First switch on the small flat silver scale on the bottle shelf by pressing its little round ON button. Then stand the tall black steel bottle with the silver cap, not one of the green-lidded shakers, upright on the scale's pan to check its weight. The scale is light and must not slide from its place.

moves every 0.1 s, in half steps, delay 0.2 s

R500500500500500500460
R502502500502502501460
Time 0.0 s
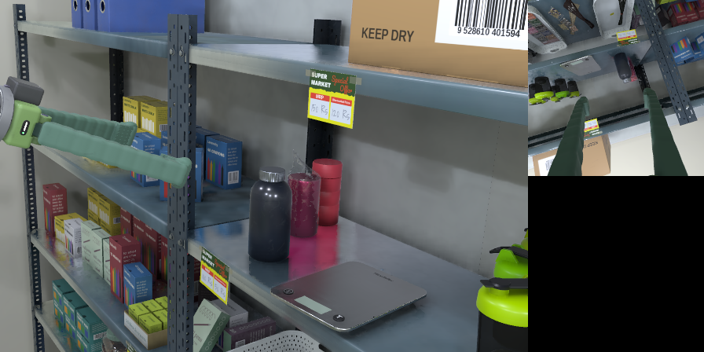C515 R463553469571532562438486578140e335555356

R506504500507506504460
R513508501513510509500
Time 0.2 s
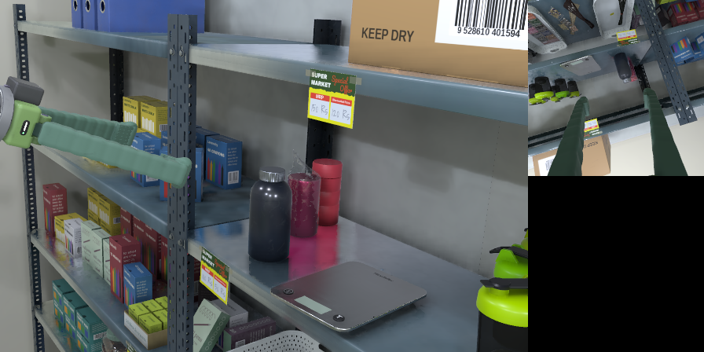C515 R463553469571532562439485578140e335555356

R517512502516512514500
R519516503521516517460
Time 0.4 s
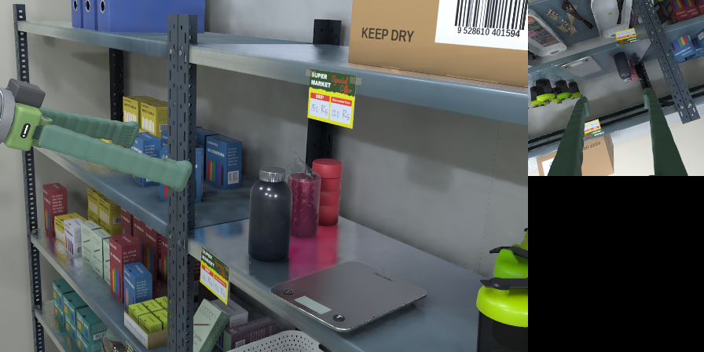C515 R464554469572532561442479579137e338555354

R524518504523520519460
R527518501526522520460
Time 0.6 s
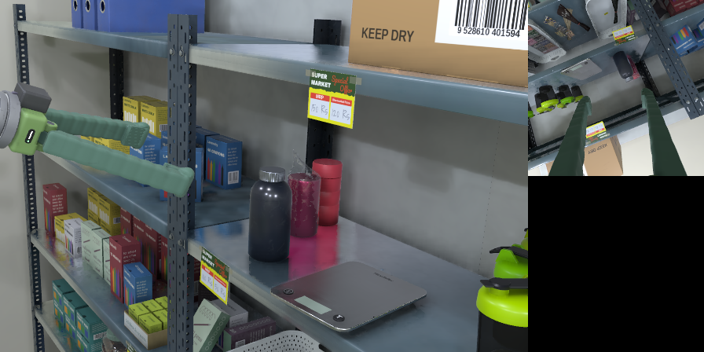C515 R465555470573532560447472580125e339554354

R530520503529522524460
R528522505531524525460
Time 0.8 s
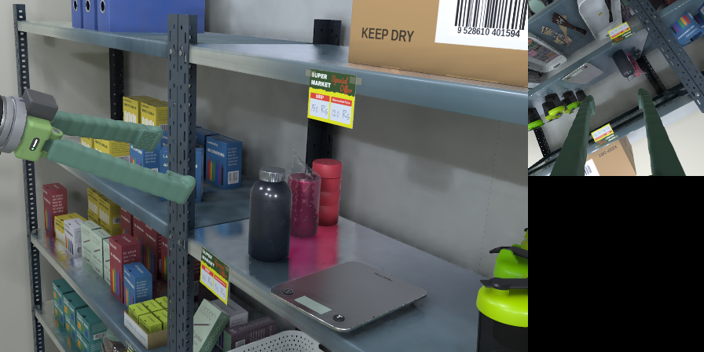C515 R468557470575532558455461580107e344552351

R530524503534526527460
R537526501538528527460
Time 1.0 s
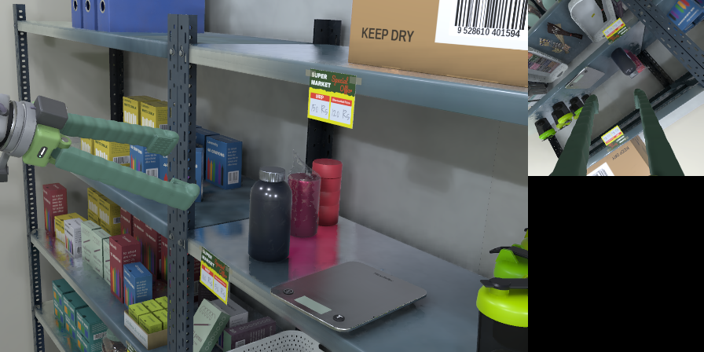C515 R471560471577533555466448579089e347550351

R538528503541530531460
R539530507544534534460
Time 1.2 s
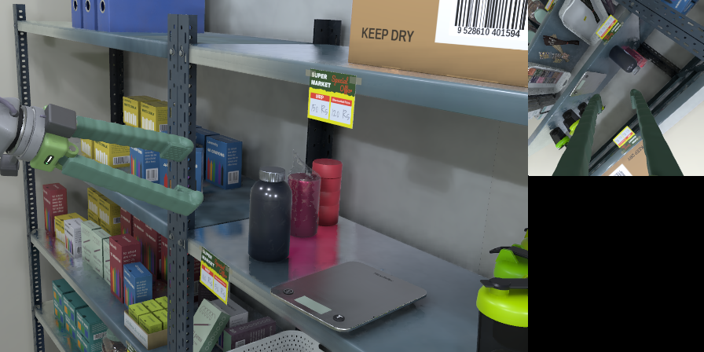C515 R475562471578535551480435574071e350547353

R545534505547538540460
R549536506550538541460
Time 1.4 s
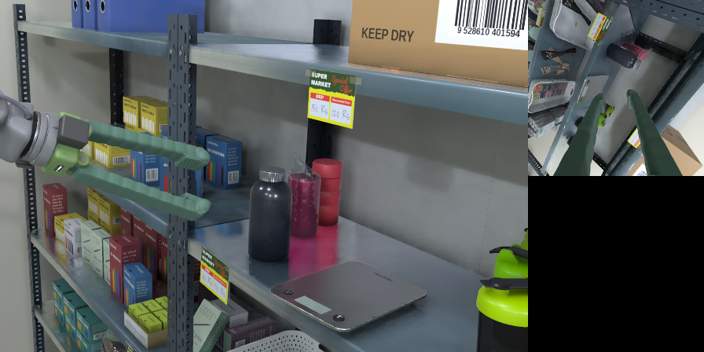C515 R480566472580537547502420561048e354541358

R547536507552540541461
R545538507552540541500
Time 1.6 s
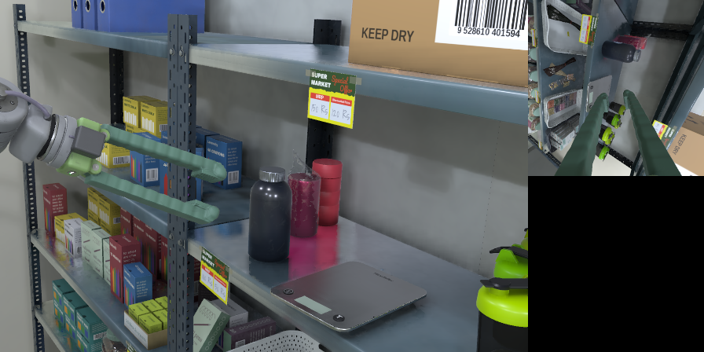C515 R484569472580541543518414548035e355539361

R549538506554540540500
R549538506554540542500
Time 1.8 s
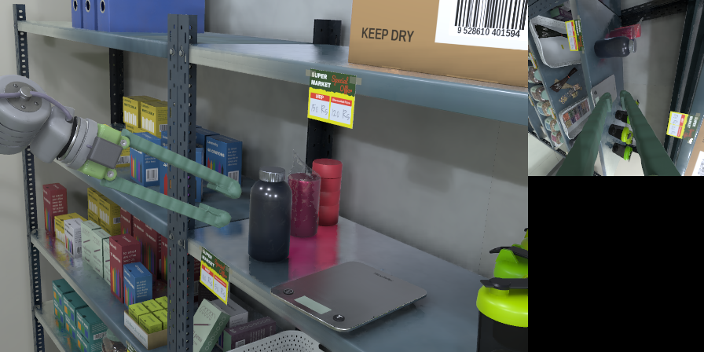C515 R490575474579547539542412521012e359532371

R547536507552540541500
R545536507552540541500
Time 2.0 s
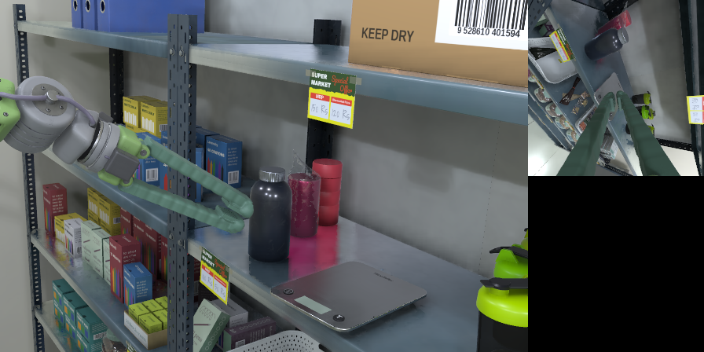C515 R496579475577552537558418496000e361528379

R545536507552538541500
R545534507549536537500
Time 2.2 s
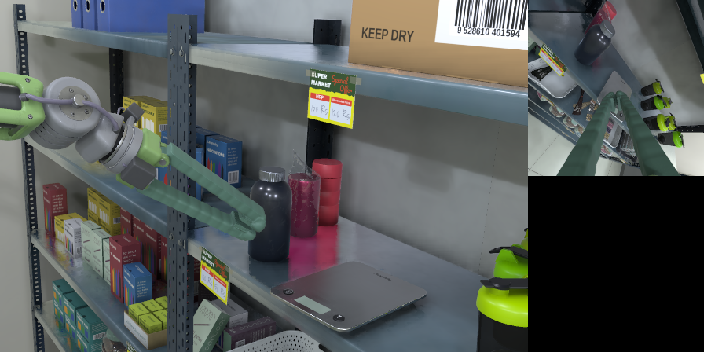C515 R501583476573558536567432471000e365525386

R541530506543534532500
R534526506537530530500
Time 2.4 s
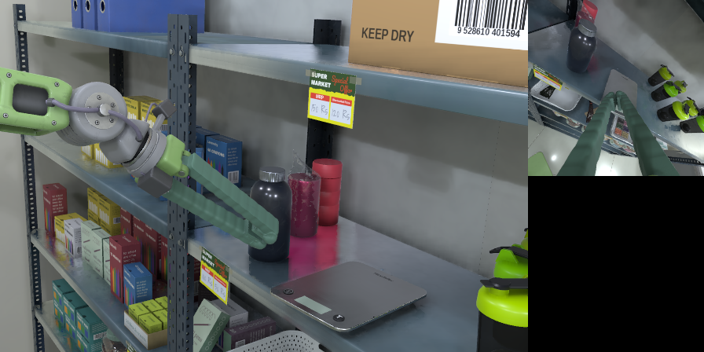C515 R506587477569562537571450451000e369523392

R528522503533524525500
R523520502528520520500
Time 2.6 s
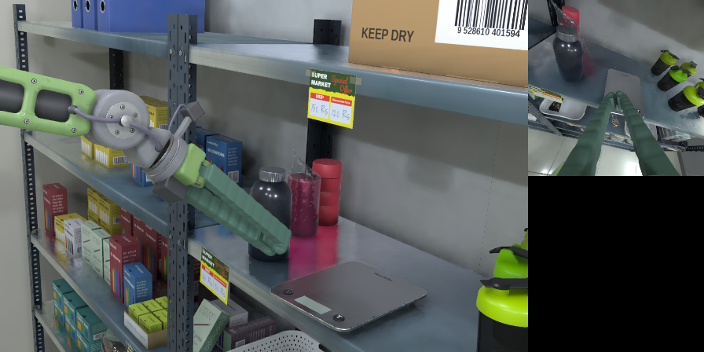C515 R510590477566564538569467436000e373521396

R519516501521516517500
R513510503516512513500
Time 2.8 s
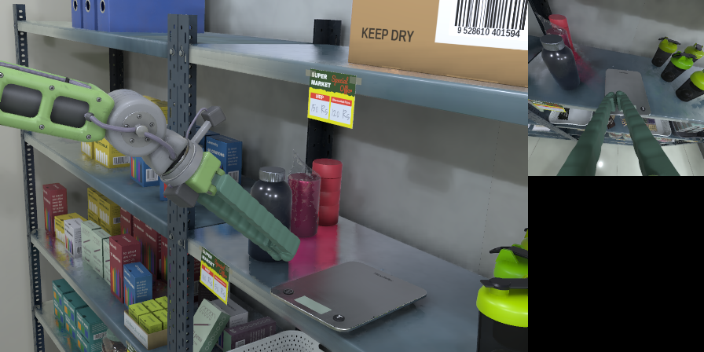C515 R512592478564566540566480428000e376520399

R509506502510508508500
R504504501505504503500
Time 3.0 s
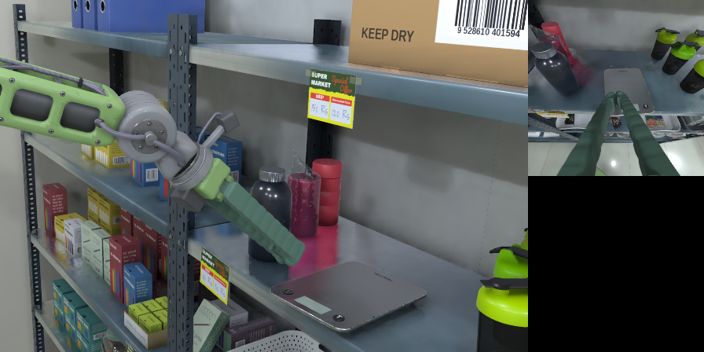C515 R514593478562567541564488424000e378520401

hold
hold
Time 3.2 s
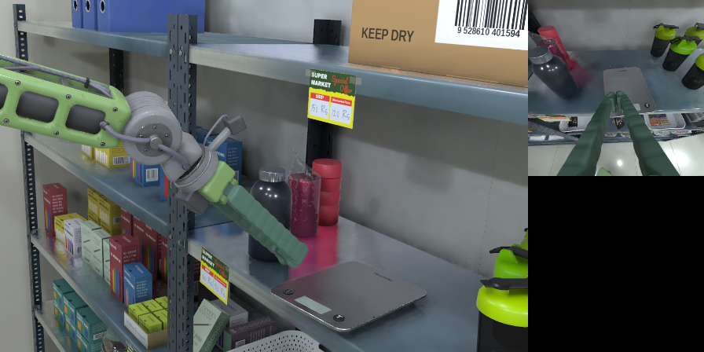C515 R514594478562567542562491422000e379520401

R500500500500500500500
hold
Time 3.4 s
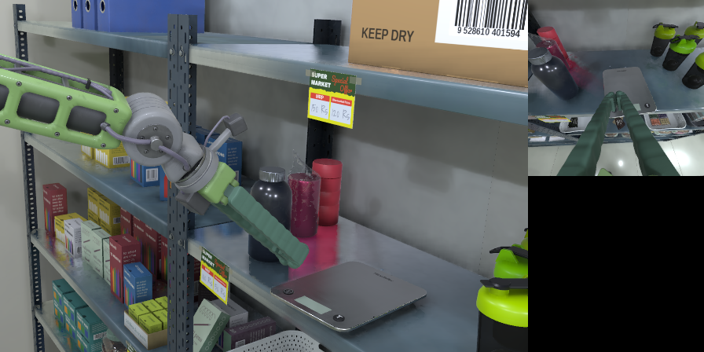C515 R515594478562567542562491422000e379520401

R502508500
R504522501
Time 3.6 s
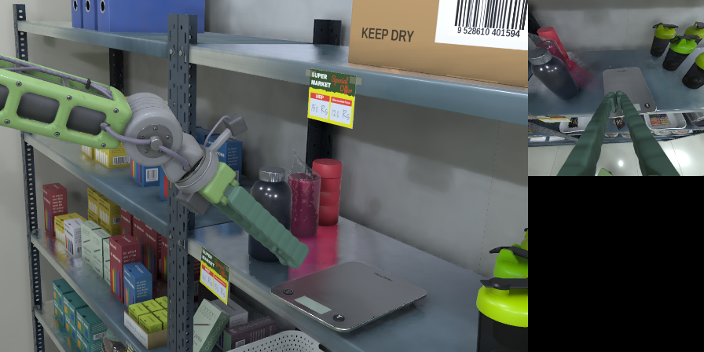C515 R515594478562567542562491422000e379520401

R509534502
R511538503
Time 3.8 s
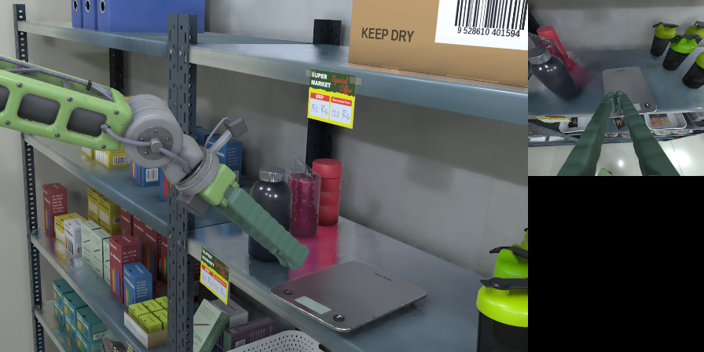C515 R515595478562567542562491422000e379520402

R507536502
R502530501
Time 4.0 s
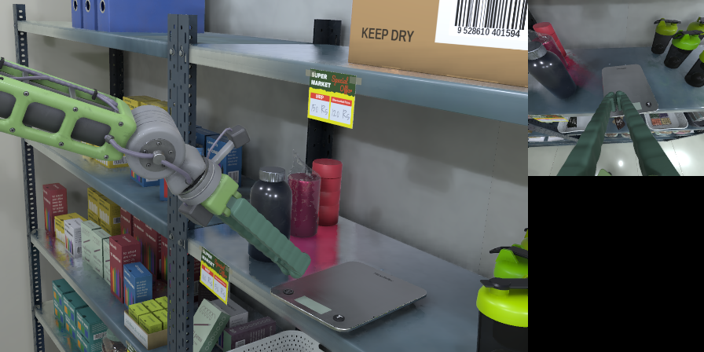C515 R516600479562567542562491422000e382519403

R500522500
R500518500
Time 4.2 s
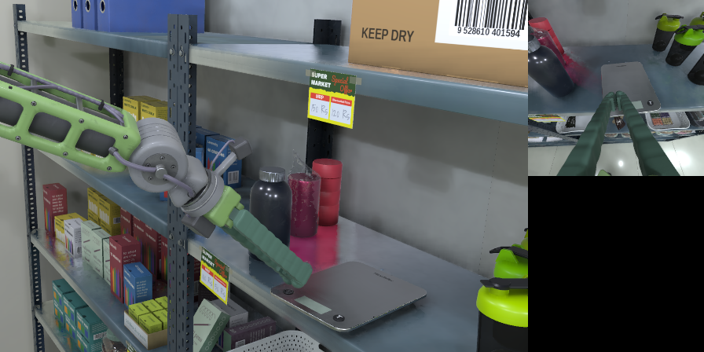C515 R517603479562567542562491422000e383519403

R502514500
R500510500
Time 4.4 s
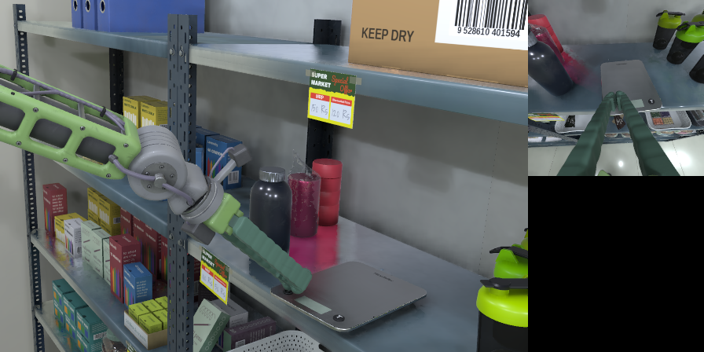C515 R517605479562566542562491422000e384519404

R500510500
hold
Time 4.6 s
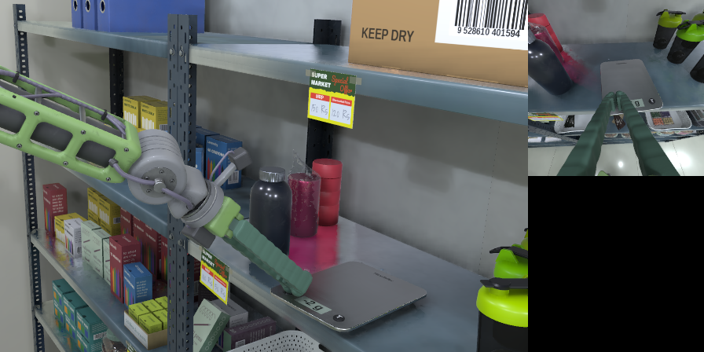C515 R517606479562566542562491422000e384519404

hold
R500496500
R500482500498500500540
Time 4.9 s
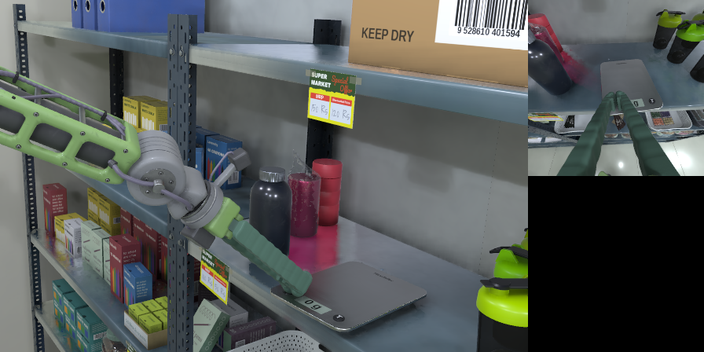C515 R517606479562566542562491422000e384519404

R497460503500498500540
R492444510502496501540
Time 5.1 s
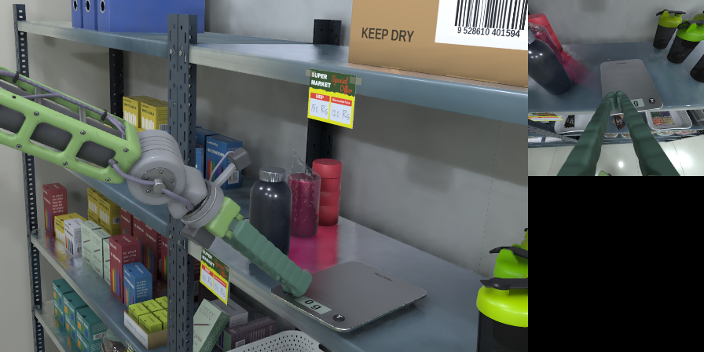C515 R517606479562566542562491422000e384519404

R477444531504492501540
R462456553506488500540
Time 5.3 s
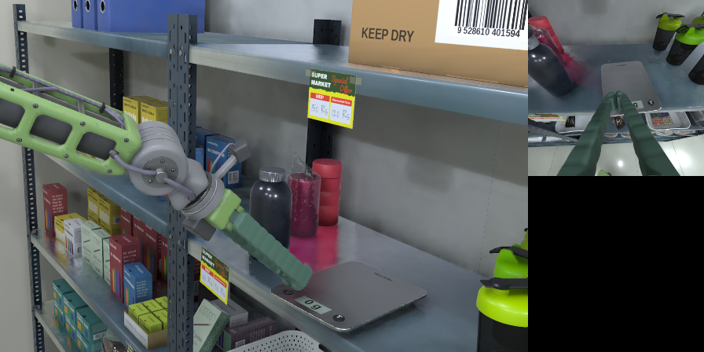C515 R517602479562566542563491423000e383519403

R450476571508486500540
R443492576509484502540
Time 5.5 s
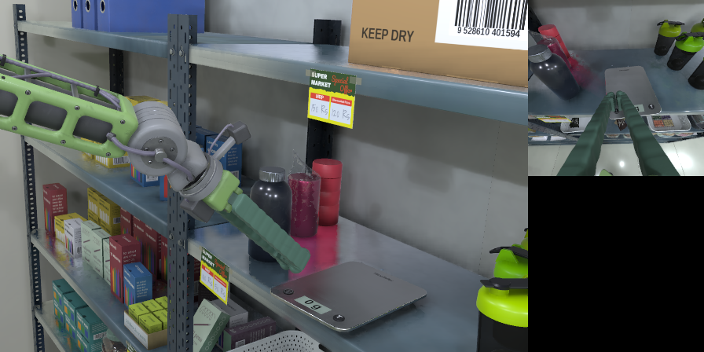C515 R514596482560566545565492424004e381519402

R445502574509484502540
R449504567508486500540
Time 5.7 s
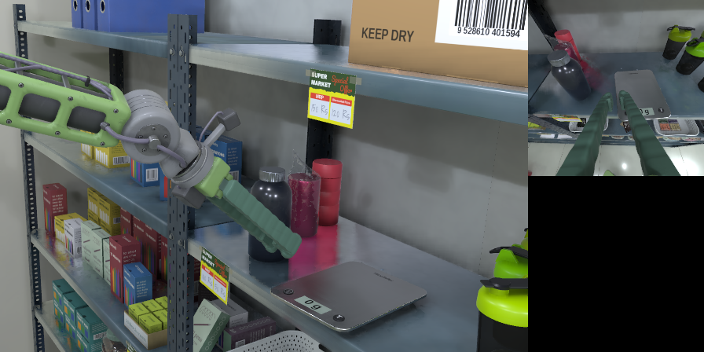C515 R509592489558565549568494427021e380520400

R455502559506488500540
R461500549504490501540
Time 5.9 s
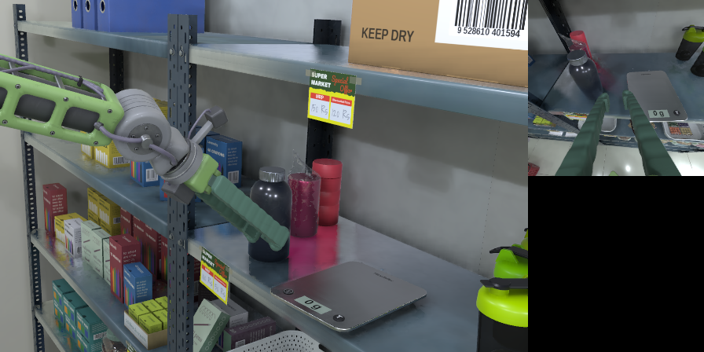C515 R501593499554563555573497432043e380520398

R469502541504492501540
R475502533504494501540
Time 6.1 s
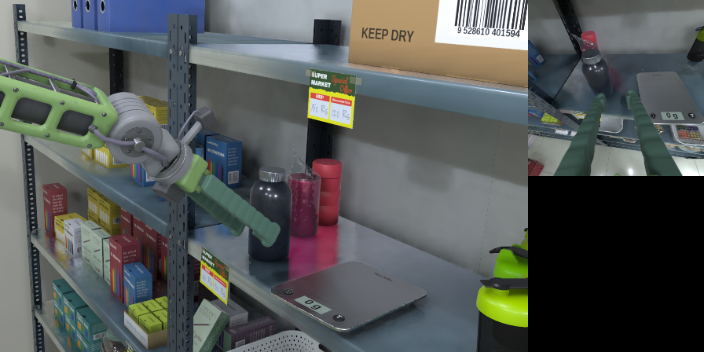C515 R497593505552562558575498434061e380520398

R483500523502496501533
R489500513
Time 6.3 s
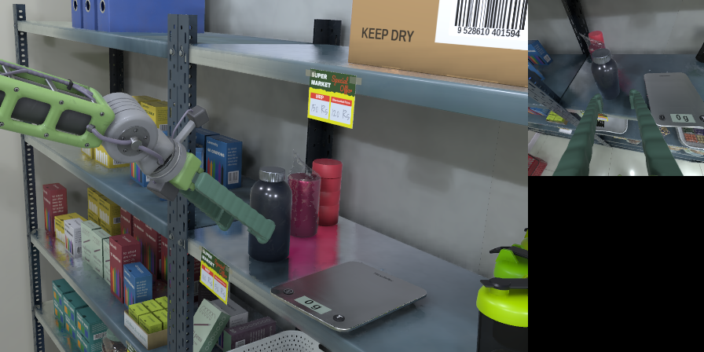C515 R494593509551562560577499436079e381520397

R496500507
hold
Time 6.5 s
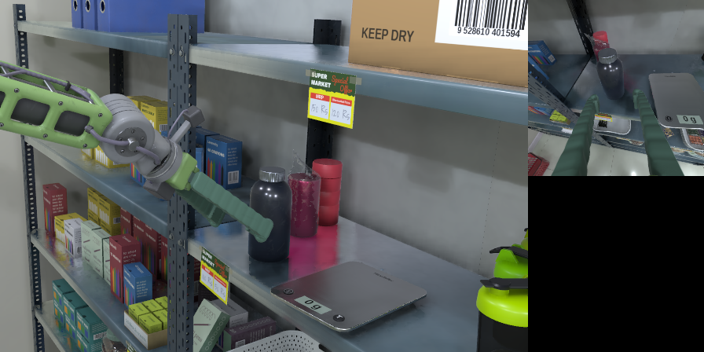C515 R492593511550562561577500437097e381520397

hold
hold
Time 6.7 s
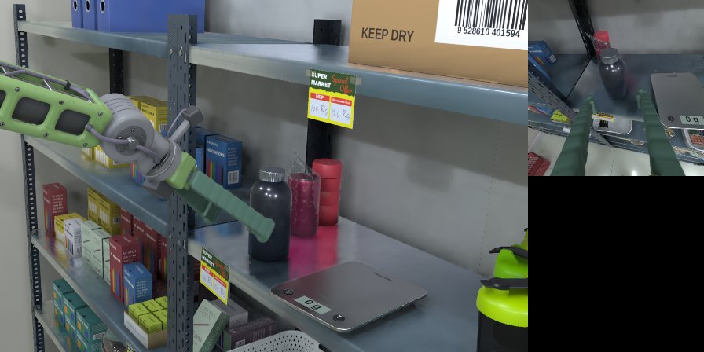C515 R492593511550562561578500437108e382520397

R507502511
R516504523
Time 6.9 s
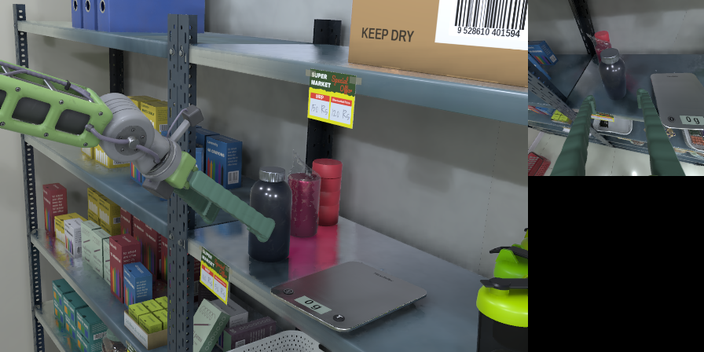C515 R492593511550562561578500437108e382520397

R528506538
R537506548
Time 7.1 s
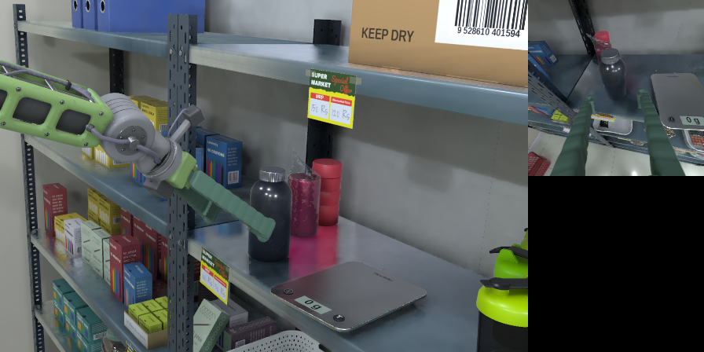C515 R493593513550562561578500437108e384519399

R540506552
R542506551
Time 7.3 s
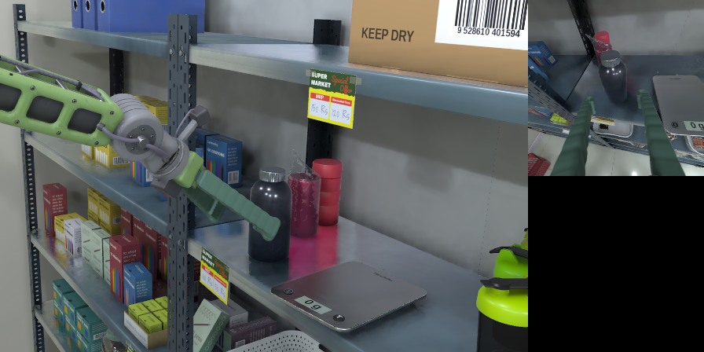C515 R496594517549562561578500437108e389518404

R536504544
R530504536502500500461
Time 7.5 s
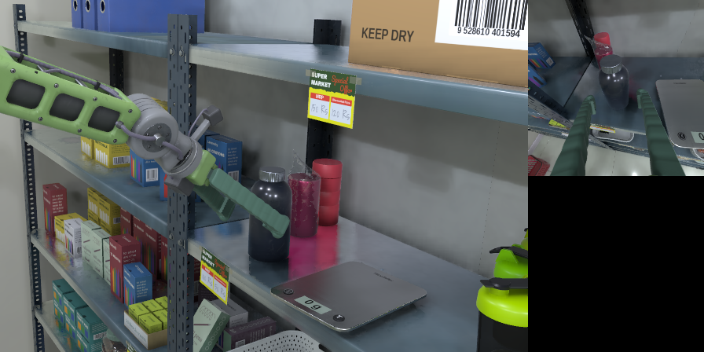C515 R501595523549562561578500437108e395518409

R519502526
R513502517
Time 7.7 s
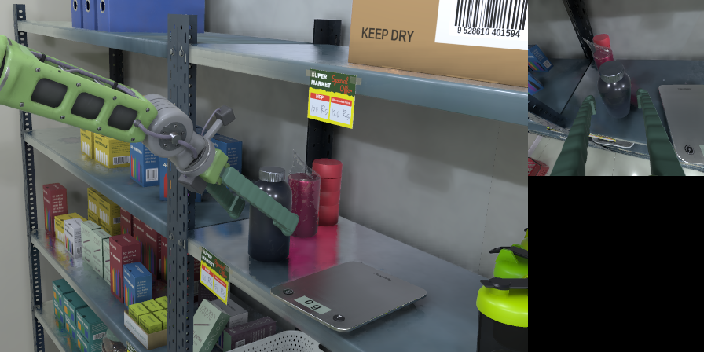C515 R504595528549562561578500437108e398518413

hold
hold
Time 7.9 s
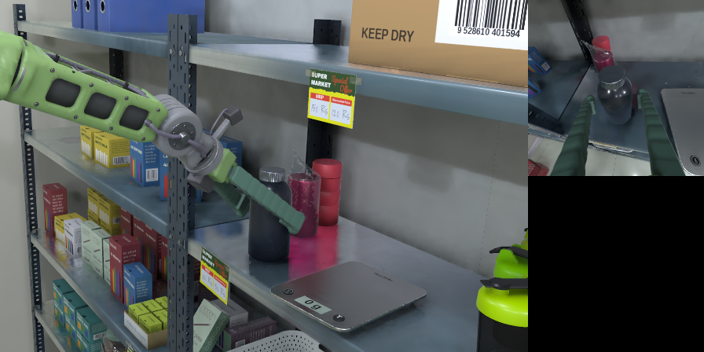C515 R506596531549562561578500437107e400518415

R500498500
R500500500500500500476
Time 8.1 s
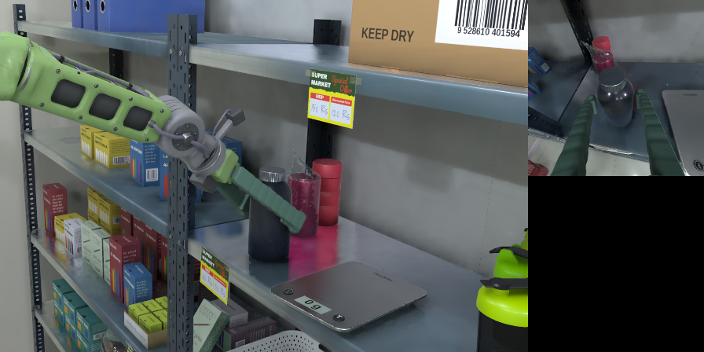C515 R507596531549562561578500437093e400518415

hold
R500500500
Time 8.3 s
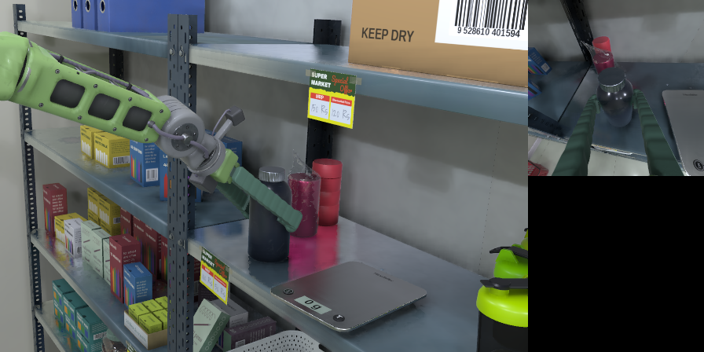C515 R507596531549562561578500437081e400518415

hold
R500498500
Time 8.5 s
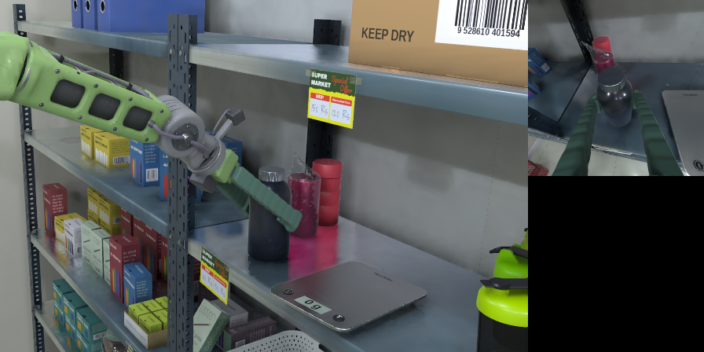C515 R507596531549562561578500437081e400518415

R500488500
R500474498
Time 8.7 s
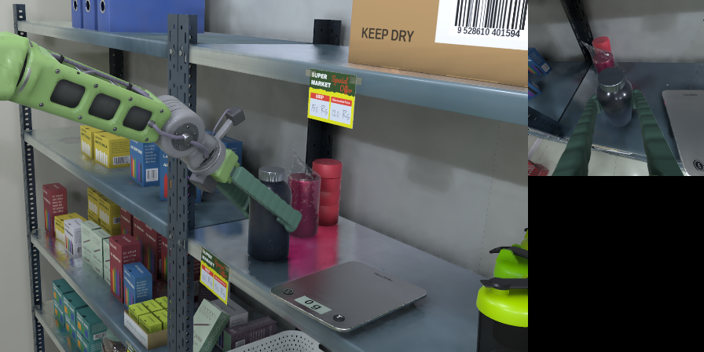C515 R507596531549562561578500437080e400518415

R491466490
R485466481
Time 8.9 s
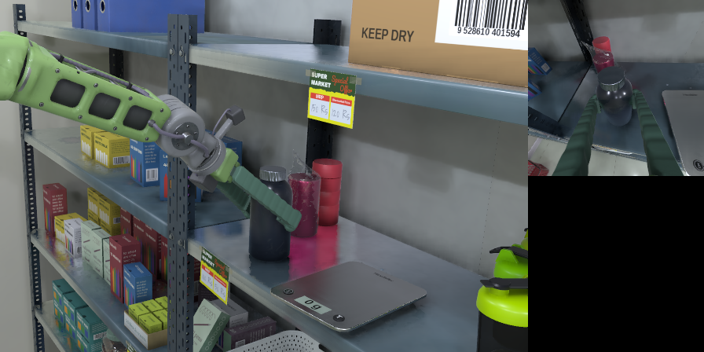C515 R507595531549562561578500437079e400518415

R485472481
R488484486
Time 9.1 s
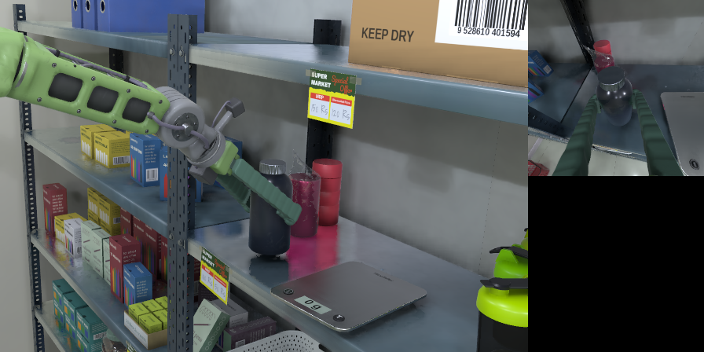C515 R506591530549562561578500437079e399518413

hold
hold
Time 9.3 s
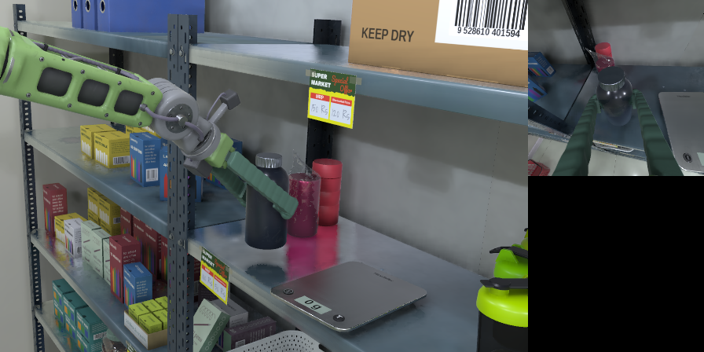C515 R504588528550561561578500437079e396518410

R500498500
hold
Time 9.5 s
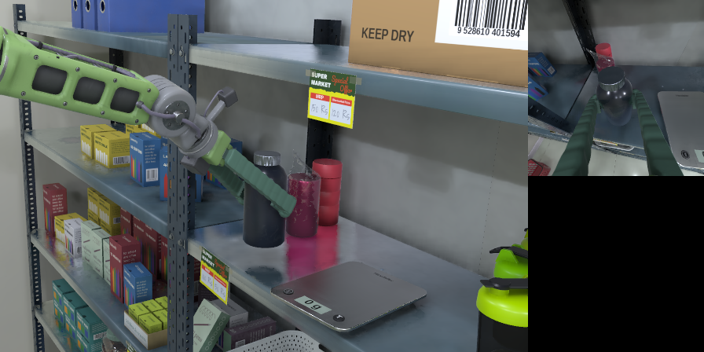C515 R504587527549562561578500437079e396518410

hold
hold
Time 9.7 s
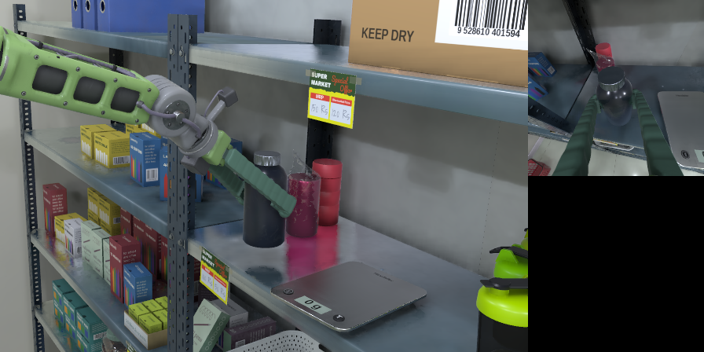C515 R504587527549562561578500437079e396518410

R510500489
R521500476500502500500
R536500462500508500500
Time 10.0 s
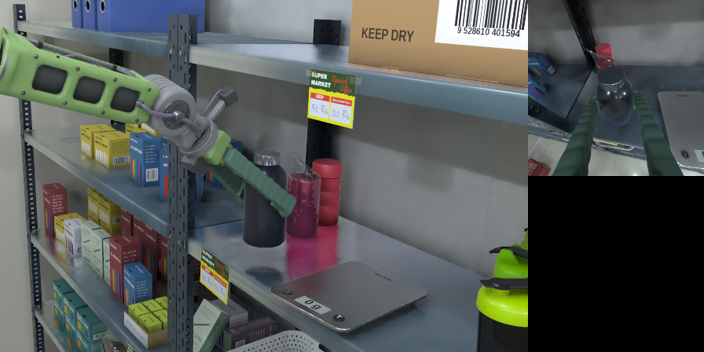C515 R504587527549562561578500437079e396518410

R545498451500512500500
R557498440500516498500
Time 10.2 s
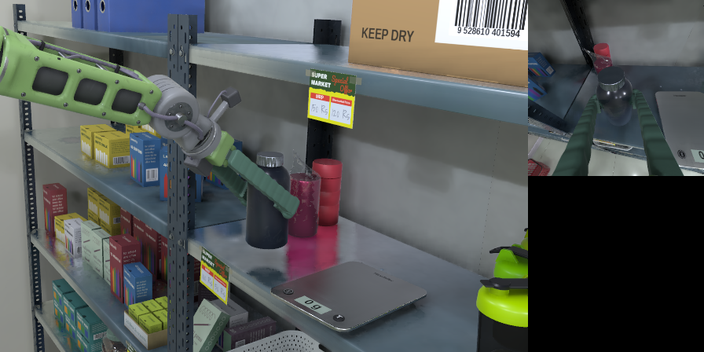C515 R507587524550562561577500436079e396518410

R567500431500522498500
R570500426500526500500
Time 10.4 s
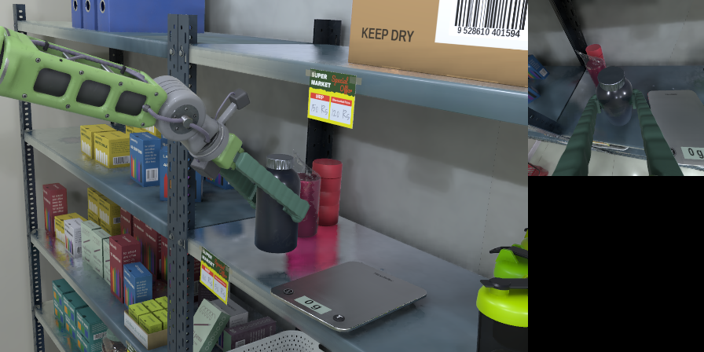C515 R512587519553562558574501433079e396518410

R570500426498526500500
R568500427498526499500
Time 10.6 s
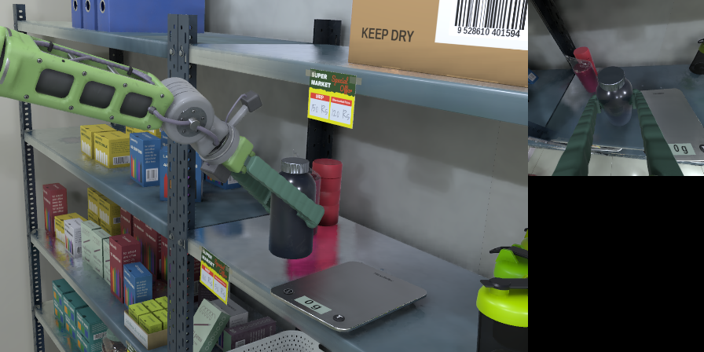C515 R518587513556561555570500428079e396518410

R569500429500524498500
R560498437500520498500
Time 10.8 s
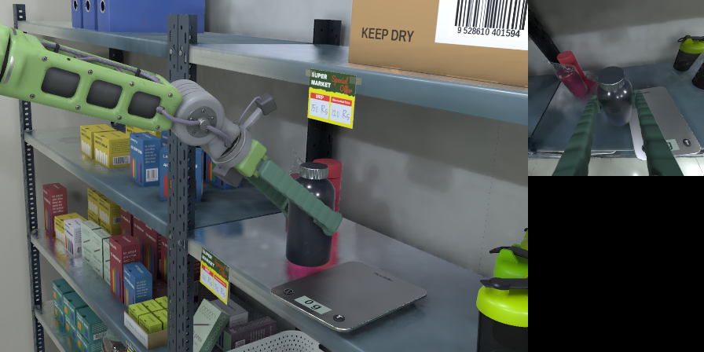C515 R528587503562562548561501421079e398518411

R552500445500516500500
R542502456500512500500
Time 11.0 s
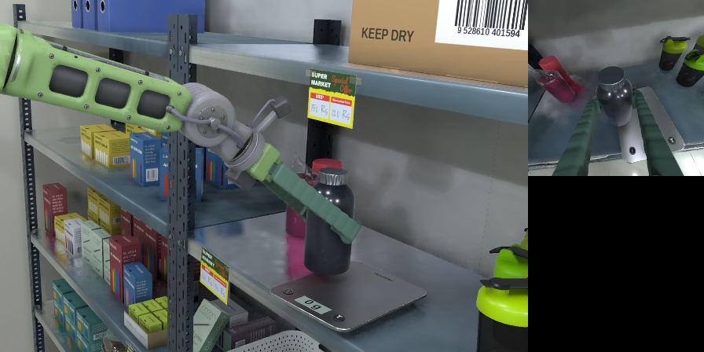C515 R533587498565562544556501417079e399518412

R532504465
R519508479
